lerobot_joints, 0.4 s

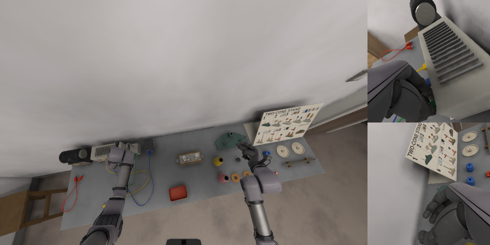R joints -30 15 133 0 -55 120, 390 -307 285, 73 53 -43, 27 -80 -53, 22, tips 15 28 124, 22 66 125, 5 65 125, -11 40 66, -27 38 59. L joints -4 12 81 -16 -85 114, 341 448 56, 10 -11 -99, 34 -93 14, 4, tips 11 -35 124, 21 -54 127, 5 -55 126, -12 -42 56, -28 -40 52. Torso joints 628. Base. Head 0 65. Camera 220 0 938, 42 0 -91, 0 -100 0
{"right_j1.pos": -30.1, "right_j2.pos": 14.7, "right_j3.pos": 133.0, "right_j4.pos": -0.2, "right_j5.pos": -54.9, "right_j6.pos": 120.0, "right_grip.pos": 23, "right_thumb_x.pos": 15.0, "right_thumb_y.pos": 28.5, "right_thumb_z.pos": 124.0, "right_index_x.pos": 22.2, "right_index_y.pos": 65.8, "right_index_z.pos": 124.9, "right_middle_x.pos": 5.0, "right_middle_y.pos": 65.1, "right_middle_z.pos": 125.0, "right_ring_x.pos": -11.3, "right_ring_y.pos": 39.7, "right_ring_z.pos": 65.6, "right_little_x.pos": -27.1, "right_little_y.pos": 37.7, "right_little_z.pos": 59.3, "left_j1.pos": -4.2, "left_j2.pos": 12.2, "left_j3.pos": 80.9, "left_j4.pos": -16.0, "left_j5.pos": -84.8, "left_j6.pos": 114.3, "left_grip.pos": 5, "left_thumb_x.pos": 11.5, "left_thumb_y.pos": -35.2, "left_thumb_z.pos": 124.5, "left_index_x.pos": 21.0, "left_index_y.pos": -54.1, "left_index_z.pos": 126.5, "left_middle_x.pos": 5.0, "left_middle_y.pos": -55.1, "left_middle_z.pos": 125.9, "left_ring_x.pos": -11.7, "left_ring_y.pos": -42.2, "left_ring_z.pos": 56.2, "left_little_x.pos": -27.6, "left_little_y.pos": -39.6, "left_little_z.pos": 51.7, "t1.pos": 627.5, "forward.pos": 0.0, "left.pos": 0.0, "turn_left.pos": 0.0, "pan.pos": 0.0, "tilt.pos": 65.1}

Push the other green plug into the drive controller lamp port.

{"right_j1.pos": -29.9, "right_j2.pos": 14.7, "right_j3.pos": 132.9, "right_j4.pos": -0.2, "right_j5.pos": -55.0, "right_j6.pos": 120.0, "right_grip.pos": 23, "right_thumb_x.pos": 15.0, "right_thumb_y.pos": 27.8, "right_thumb_z.pos": 124.0, "right_index_x.pos": 22.1, "right_index_y.pos": 66.2, "right_index_z.pos": 125.2, "right_middle_x.pos": 5.0, "right_middle_y.pos": 65.0, "right_middle_z.pos": 125.1, "right_ring_x.pos": -11.5, "right_ring_y.pos": 39.8, "right_ring_z.pos": 65.4, "right_little_x.pos": -27.4, "right_little_y.pos": 37.8, "right_little_z.pos": 58.6, "left_j1.pos": -3.4, "left_j2.pos": 12.0, "left_j3.pos": 80.6, "left_j4.pos": -16.2, "left_j5.pos": -84.8, "left_j6.pos": 114.1, "left_grip.pos": 0, "left_thumb_x.pos": 20.1, "left_thumb_y.pos": -74.5, "left_thumb_z.pos": 104.7, "left_index_x.pos": 19.0, "left_index_y.pos": -31.5, "left_index_z.pos": 116.2, "left_middle_x.pos": 5.0, "left_middle_y.pos": -36.1, "left_middle_z.pos": 115.0, "left_ring_x.pos": -11.6, "left_ring_y.pos": -42.2, "left_ring_z.pos": 56.1, "left_little_x.pos": -27.4, "left_little_y.pos": -39.7, "left_little_z.pos": 51.6, "t1.pos": 627.5, "forward.pos": 0.1, "left.pos": 0.0, "turn_left.pos": 0.0, "pan.pos": -0.1, "tilt.pos": 65.1}
